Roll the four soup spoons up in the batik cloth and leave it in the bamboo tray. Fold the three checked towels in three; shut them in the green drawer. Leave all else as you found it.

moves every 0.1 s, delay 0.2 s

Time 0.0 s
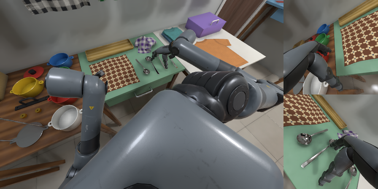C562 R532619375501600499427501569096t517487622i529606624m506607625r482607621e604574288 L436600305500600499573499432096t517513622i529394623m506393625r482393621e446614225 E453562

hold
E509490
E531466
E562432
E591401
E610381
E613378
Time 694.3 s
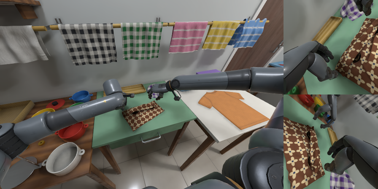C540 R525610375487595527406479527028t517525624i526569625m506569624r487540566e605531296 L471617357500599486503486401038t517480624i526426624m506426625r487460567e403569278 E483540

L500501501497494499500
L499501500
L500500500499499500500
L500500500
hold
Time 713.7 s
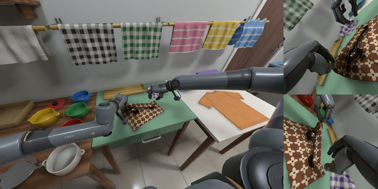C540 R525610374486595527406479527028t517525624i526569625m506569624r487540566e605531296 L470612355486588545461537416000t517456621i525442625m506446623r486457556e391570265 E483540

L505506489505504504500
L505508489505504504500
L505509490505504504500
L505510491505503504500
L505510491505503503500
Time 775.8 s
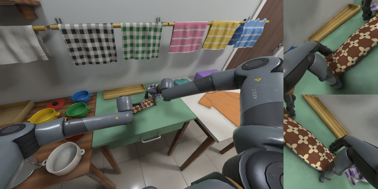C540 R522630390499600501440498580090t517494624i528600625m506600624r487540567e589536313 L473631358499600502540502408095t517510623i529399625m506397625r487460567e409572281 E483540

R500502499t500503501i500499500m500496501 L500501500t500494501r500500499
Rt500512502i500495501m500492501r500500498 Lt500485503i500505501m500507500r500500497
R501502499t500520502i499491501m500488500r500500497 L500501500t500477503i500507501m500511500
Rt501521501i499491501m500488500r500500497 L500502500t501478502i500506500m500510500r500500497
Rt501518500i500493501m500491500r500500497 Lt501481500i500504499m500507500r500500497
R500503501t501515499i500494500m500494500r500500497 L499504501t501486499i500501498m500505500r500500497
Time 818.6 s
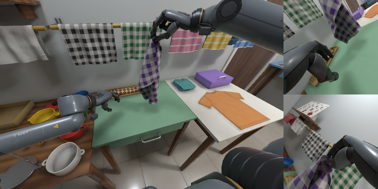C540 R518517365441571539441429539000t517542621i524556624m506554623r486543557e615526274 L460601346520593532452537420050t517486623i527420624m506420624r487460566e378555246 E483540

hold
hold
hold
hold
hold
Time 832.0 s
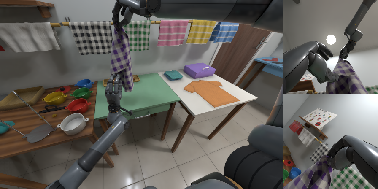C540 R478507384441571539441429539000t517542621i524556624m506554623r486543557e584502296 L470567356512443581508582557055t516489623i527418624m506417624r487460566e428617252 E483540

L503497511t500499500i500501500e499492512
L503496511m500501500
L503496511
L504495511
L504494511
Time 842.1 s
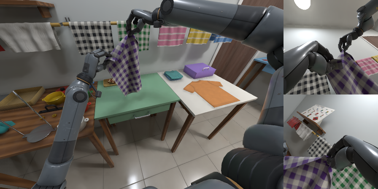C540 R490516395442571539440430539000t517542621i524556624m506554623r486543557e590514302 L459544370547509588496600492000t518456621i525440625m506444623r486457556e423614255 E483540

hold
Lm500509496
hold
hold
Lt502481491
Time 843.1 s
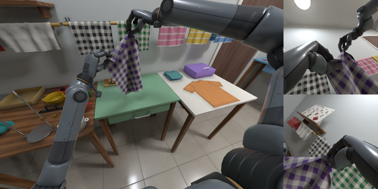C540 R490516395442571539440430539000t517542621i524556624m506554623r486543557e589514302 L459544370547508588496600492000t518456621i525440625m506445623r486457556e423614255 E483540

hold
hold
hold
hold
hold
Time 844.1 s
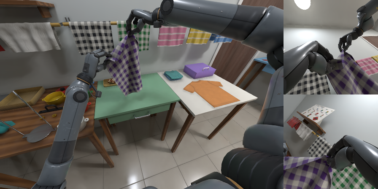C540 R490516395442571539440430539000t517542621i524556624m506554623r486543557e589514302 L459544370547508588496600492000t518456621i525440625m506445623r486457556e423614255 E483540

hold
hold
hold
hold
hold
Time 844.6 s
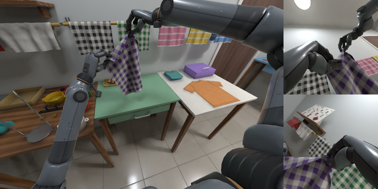C540 R490516395442571539440430539000t517542621i524556624m506554623r486543557e589514302 L459544370547508588496600492000t518456621i525440625m506445623r486457556e423614255 E483540

hold
R503501502500500501500 L500499503498500502500
R506504504 L499498506495500503500e504497508
R510508506500501501500 L500496509492500504500e503493512
R512510508501501501500 L499496512491500505500e500489515
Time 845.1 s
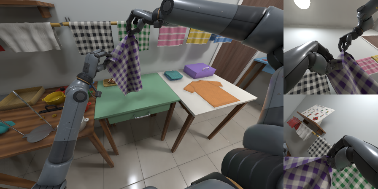C540 R490516395441571539441429539000t517542621i524556624m506554623r486543557e590514302 L459544370547510588495600491000t518456621i525440625m506445623r486457556e424614256 E483540

R512511509501501501500 L499496514490499506500e496486516
R512512509501501501500 L499496514489499506500
R511513509501501501500 L500496514489500506500m500509495
R511513509500501501500 L500496514490500505500
R510514510500502501500 L501497515490499505500
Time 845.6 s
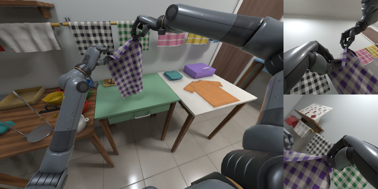C540 R496522400441569541443428539000t517542621i524556624m506554623r486543557e593519303 L458542377545529584486596474000t518456621i525440625m506445623r486457556e423608263 E483540

R510515510501502501500 L501498516490498506500
R510516510501503501500 L502498516490497506500
R510517511500504501500 L503498516490497505500
R509517510500504500500 L504497516491497504500
R508517510500504500500 L504497517491496504500
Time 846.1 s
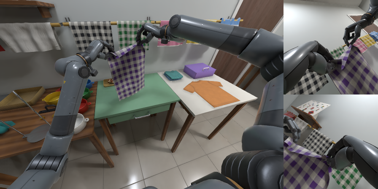C540 R502530405441568544445427540000t517542621i524556624m506554623r486543557e595524304 L458542385540549577478587456000t518456621i525441625m506445623r486457556e423598273 E483540

R506516510501504501500 L504498516492496505500
R505515509501503501500 L504499513493497504500
R504511506500502500500 L503499510495498503500
R503507504 L502499507497499502500
R501503501500501500500 L501499503498499501500
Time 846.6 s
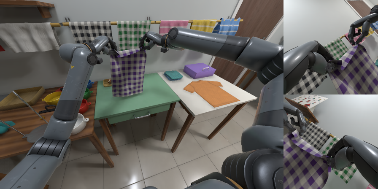C540 R506539411444567548449426543000t517542621i524556624m506554623r486543557e595527305 L460542393531564570474577441000t518456621i525441625m506445623r486457556e425588281 E483540

hold
hold
L499500499
hold
hold
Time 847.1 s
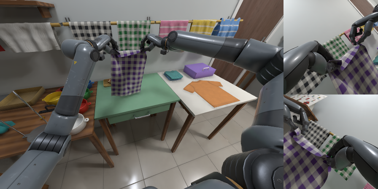C540 R507541412445567549450426544000t517542621i524556624m506554623r486543557e595527305 L461542395529567568474574438000t518456621i525441625m506445623r486457556e426585283 E483540

hold
hold
hold
hold
hold
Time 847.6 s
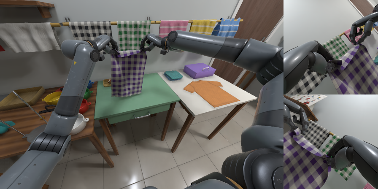C540 R507541412445567549450426544000t517542621i524556624m506554623r486543557e595527305 L461542395529567568474574438000t518456621i525441625m506445623r486457556e426585283 E483540

hold
hold
hold
hold
hold
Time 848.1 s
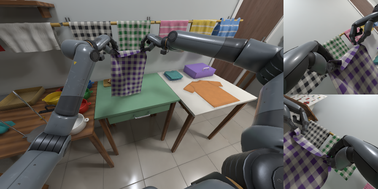C540 R507541412445567549450426544000t517542621i524556624m506554623r486543557e595527305 L461542395529567568474574438000t518456622i525441625m506445623r486457556e426585283 E483540

hold
hold
hold
hold
hold
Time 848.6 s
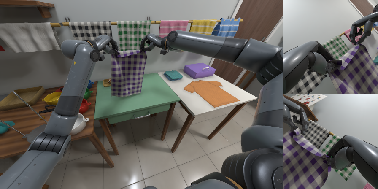C540 R507541412445567549450426544000t517542621i524556624m506554623r486543557e595527305 L461542395529567568474574438000t518456621i525441625m506445623r486457556e426585283 E483540

hold
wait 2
R500504500 L500504500
R501510501 L501510501500499500500e496504497
R500515502 L501516503500498500500e493506495
R500519504e500510504 L500520505500497500500e497508494
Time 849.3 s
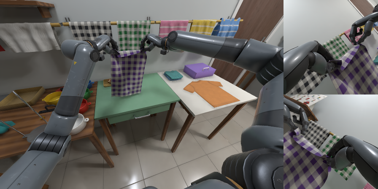C540 R507541412445567549450426544000t517542621i524556624m506554623r486543557e595527305 L461542395529567568474574438000t518456621i525441625m506445623r486457556e426585282 E483540

R499521505e499512506 L500521506500497500500
R499521506e498513506 L500521507500497500500
R499520508500501501500e496511507 L499521508500497500500e499506497
R497519510500503501500e494508507 L497519510500497500500e494501497
R496518511501503500500e493507508 L495517512501497500500e498500499
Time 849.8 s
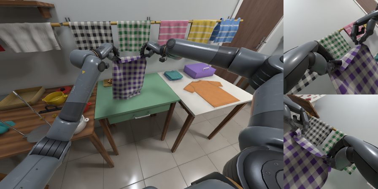C540 R507552414445567549449426544000t517542621i524556624m506554623r486543557e595533308 L461552398526567570477574437000t518456622i525441625m506445623r486457556e425590280 E483540

R495517512501503500500e491508509 L496517513501497500500
R496516514501503501500 L497517513501497500500
R496517514501503501500 L498517514501497500500e504500501
R497516514501503501500 L497516515501497500500e499496502
R496515514501504501500 L495515514501497499500e499496502
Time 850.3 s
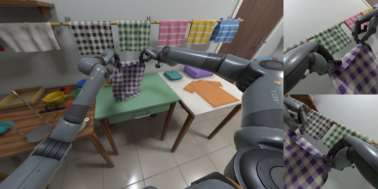C540 R505561421447566553452425546000t517542621i524556624m506554623r486543557e591538312 L459562405522566572480575437000t518456622i525441625m506445623r486457556e426591280 E483540

R496517514501504501500 L496516513501497499500e501497502
R496517513501503501500 L497517513501497500500
R497518513 L497518513501498500500
R498518511500502500500 L497519510501499500500
R500519504 L498519504
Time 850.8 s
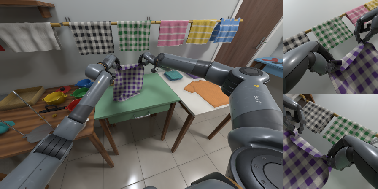C540 R503570429449565557456424547000t517542621i524556624m506554623r486543557e585546317 L457571413518565574484576437000t518456622i525441625m506445623r486457556e427589281 E483540

R501518497 L500519497499499500500
R503517490499500499500 L502517491
R504516487 L504516487498500501500
R505515486499499499500 L505516486498501501500
R505517485498499498500 L504516486498501500500
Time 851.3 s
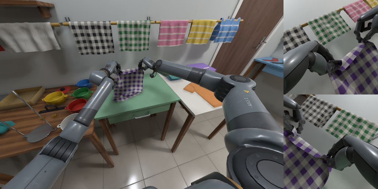C540 R503581429450566557456425549000t517542621i524556624m506554623r486543557e584552317 L457582413517565574485576436000t518456622i525441625m506445623r486457556e430593279 E483540

R505516485 L505516486498501500500
R505514486499499499500 L505515485498501501500e493511489
R505515485498499498500 L505515485498501501500e490509489
R506515485 L505516485498501500500e492509488
R505514484498499499500 L505516485498501500500
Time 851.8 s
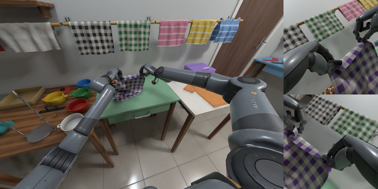C540 R505590422451568555454427550000t517542621i524556624m506554623r486543557e590553314 L459590406517568571483573434000t518456622i525441625m506445623r486457556e428600273 E483540

R506515484498499498500 L505515485497500501500
R505514485 L505514484
R505514485498499499500 L505514484498501500500
R505515484498499499500 L505515485498501500500
R505514485498499498500 L505515485498501501500
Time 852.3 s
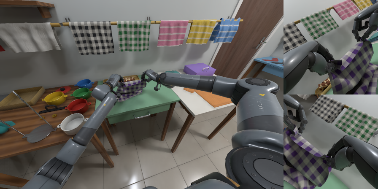C540 R508598413452571552451429552000t517542621i524556624m506554623r486543557e594552311 L462599397517571568482571431000t518456622i525441625m506445623r486457556e426606266 E483540

R505515485 L505515485498501501500
R505514485499499498500 L504515485497501500500
R505515484498499498500 L504515485497501500500
R504514484 L505515485498501501500
R505515485498499499500 L505515485498501501500
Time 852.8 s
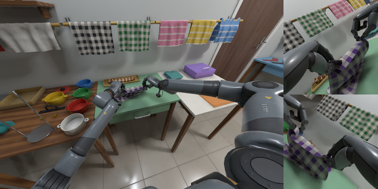C540 R511606405454574549449432553000t517542621i524556624m506554623r486543557e599552308 L465607389518574565480568429000t518456622i525441625m506445623r486457556e425612259 E483540

R505515485498499498500 L504515485497501501500
R504515485498499498500 L504515484
R505514485498500498500 L504515484498500500500
R505513485 L505513486498500500500
R504511487499499499500 L504512488498501501500
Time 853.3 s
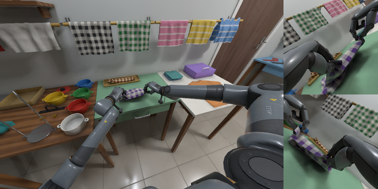C540 R514615397455577546446436554000t517542621i524556624m506554623r486543557e602553305 L467616380518577562478564427000t518456622i525441625m506445623r486457556e425616252 E483540

R503510491499499499500 L503509491498501501500
R502506494 L501506494
R501503497499500499500 L501503497
L500501499
hold
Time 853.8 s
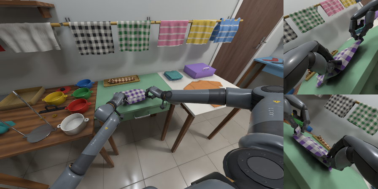C540 R516621390456578544444438555000t517542621i524556624m506554623r486543557e604553302 L469621374518579559477562425000t518456622i525441625m506445623r486457556e425619247 E483540

hold
hold
R500501497 L501501498499500500500
R500503495499499499500 L501503495498500500500
R500506492498499498500 L502506493497500501500
R500507491497500497500 L503507492496501501500
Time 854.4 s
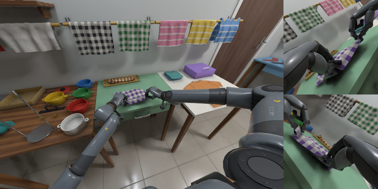C540 R516621390457579543444439556000t517542621i524556624m506554623r486543557e604552303 L470622374518579559477561424000t518456622i525441625m506445623r486457556e425619247 E483540

R501508490497500497500 L503508491496501501500
R501508490497499496500 L502508491496500502500
R502508490496499496500 L503508491495500502500
R502507492496500496500 L503508491494500502500
R502506494497500497500 L502506494496500501500
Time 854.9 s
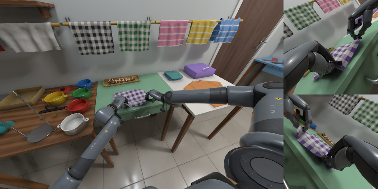C540 R516625385461583539440444558000t517542621i524556624m506554623r486543557e603549303 L471626369516583553475556421000t518456622i525441625m506445623r486457556e424619245 E483540

R501504496498500498500 L501504496498500501500
R501502498499500498500
L500500499499500500500
hold
hold
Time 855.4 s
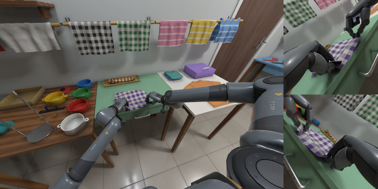C540 R517628382465587535438450560000t517542621i524556624m506554623r486543557e602546304 L472629366514586548474550418000t518456622i525441625m506445623r486457556e424619244 E483540

hold
Rt503516493i499489496m500491496r500499501 L500499501t502484493i499512496m500508497r500500501
R499499501t501506498i500495498m500498498r500498504 L501499502t500495498i499506498m500502499r500501505
R498499502t500493502i500504500m500506501r500498508 L501499502t499508502i500499500m500495501r500502508
R498499502t500492502i500503500r500500507 L501499502t499509502i500499500m500496501r500500507
R498498501t500486502i501508500m500510501r500500506 L501498502t499515502i501494500m500492501r500501505
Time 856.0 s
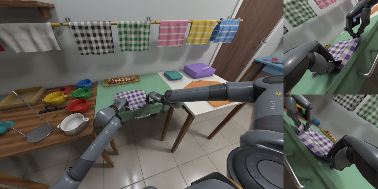C540 R517628382465587535438450560000t517542622i524556624m506554624r487542558e601545304 L472629367515587548474550417000t518457622i525441625m506445624r487458558e424619245 E483540

R498498501t500494501i500503501m500503501r500499503 L500498502t500507500i500498500m500497500r500501503
R498499501t500494500i501506500m500506500 L500498502t500507500i501495500m500494500
R498499501t500498500i500502500m500502500 L501499502t500502500i500498500m500498500
Rt500495500i501505500m500505500 L501499502t500505500i501495500m500495500
R499499501 L500498502
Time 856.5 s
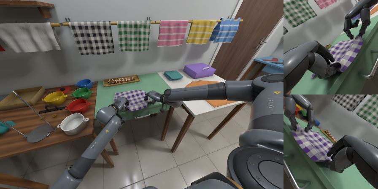C540 R516627383465587535438450561016t517530624i525563625m506563625r487540567e601545305 L472628368515587548474550417017t517470623i525437624m506437624r487460566e424619246 E483540

R499499501 L500499501
L500500500
hold
hold
R502499499 L498500497
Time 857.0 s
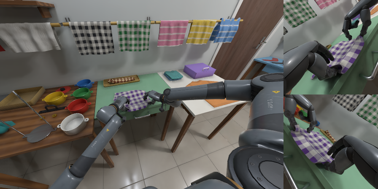C540 R515627384465587535438450560026t517525624i525568625m506568625r487540567e600544306 L473628369515587548474550417026t517475623i525432624m506432624r487460566e424618247 E483540

R505499499 L496500495
R508499497 L494500492
R509500496 L493499489
R510499494 L491500489
R511499493 L490500490
R511498492 L489498492
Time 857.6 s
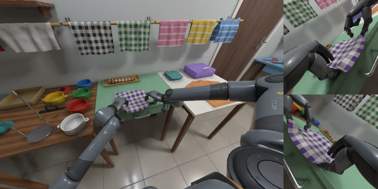C540 R518626383465587535438450561026t517525624i525568625m506568625r487540567e602544303 L470628365515587548474550417026t517475623i525432624m506432624r487460566e422619244 E483540

R510497492 L489496492
R508497492 L490494494
R507497492 L491495495
R505497493 L494496497
R503498496 L496497498
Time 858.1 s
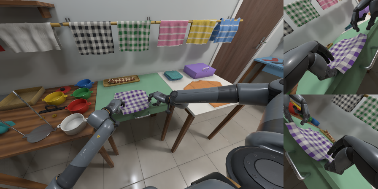C540 R524625379465587535438450561026t517525624i525568625m506568625r487540567e607543298 L465626361515587548474550417026t517475623i525432624m506432624r487460566e417619239 E483540

R501499498
L499499500
hold
hold
hold
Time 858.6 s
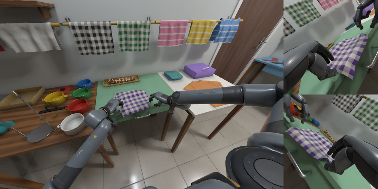C540 R525624376465587535438450561026t517525624i525568625m506568625r487540567e608542296 L463625360515587548474550417026t517475623i525432624m506432624r487460566e416618238 E483540

R499500494501502501500 L497495501498498500500i500499500
R499500487501506501500t500499500i500501500m500501500 L494490502496495501500t500501500i500498500m500498500
R498501481501510501500 L492485504494492501500e501495515
R495502477502512501500t500499500i500502500m500501500e498493500 L491482506492490502500t500502500i500498500m500498500
R492504476502513501500i500501500 L492482509490489502500
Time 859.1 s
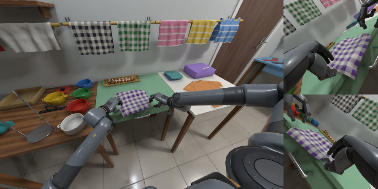C540 R525625374465586537441449563026t517525624i525568625m506568625r487540567e609541295 L461623360513588546477547415027t517475623i526431624m506431624r487460566e416618240 E483540

R490505478501513501500t500499500i500501500m500501500 L493484512490489502500
R488507480501513501500 L495486515491489502500
R485508481501512501500e481504523 L497488517491489501500
R483510483501510501500e464489536 L499491518491490500500
R489508491501506500500e457480535 L501493519492491500500
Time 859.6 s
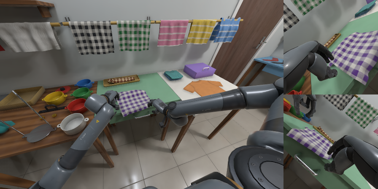C540 R521626363474584548459446573029t516524624i526570625m506570625r487540567e606541298 L457614365502595532494532405031t517477623i526429624m506429624r487460566e419613254 E483540

R497503498501503499500e474485518 L501495515495493500500
hold
hold
hold
hold
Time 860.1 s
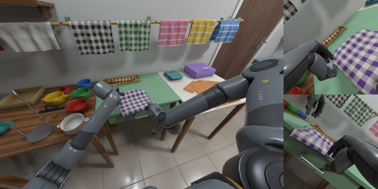C540 R516629358478583552467444576029t516524624i526570625m506570625r487540567e593536310 L457611373499598520507520402031t517477623i526429624m506429624r487460566e425606265 E483540

hold
hold
R498499500500499501500
R495498500500498502500
R492497500501497504500
